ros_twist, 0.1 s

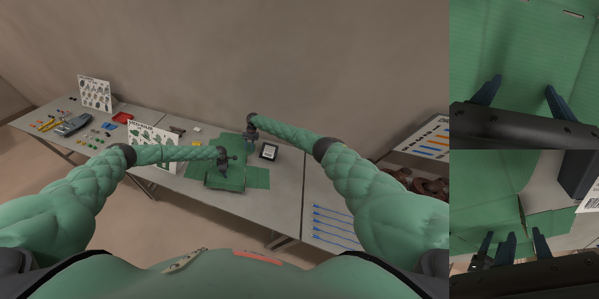R 833 -168 118, -48 8 -87, -16 -99 0, 30. L 703 -11 16, -3 -20 -98, -99 15 0, 81. Base. Head 0 50. Camera 142 -1 938, 64 0 -77, 0 -100 0

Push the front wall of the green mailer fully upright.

right_twist: {linear: {x: -0.031, y: 0.013, z: -0.161}, angular: {x: 0.00, y: 0.02, z: -0.01}}
right_gripper: {position: 0.030}
left_twist: {linear: {x: 0.003, y: 0.009, z: -0.002}, angular: {x: 0.00, y: 0.00, z: 0.00}}
left_gripper: {position: 0.080}
cmd_vel: {linear: {x: -0.001, y: -0.001}, angular: {z: -0.01}}
head: {pan: 0.00, tilt: 0.00}
